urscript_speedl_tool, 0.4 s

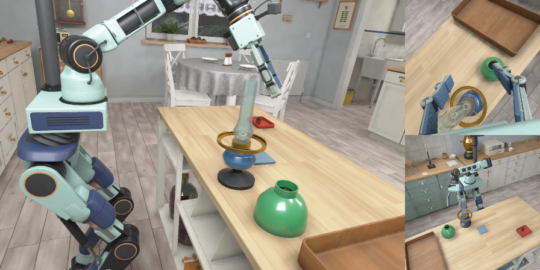R 199 138 706, 55 82 -15, -28 1 -96, 90. Base. Camera 475, 3 38 92, 100 -9 0

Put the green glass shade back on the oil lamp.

speedl(in_tool([-0.066, 0.126, 0.179, -0.12, 0.00, 0.14]), a=5)
rq_move(88)
set_base([0.000, 0.000, 0.000])
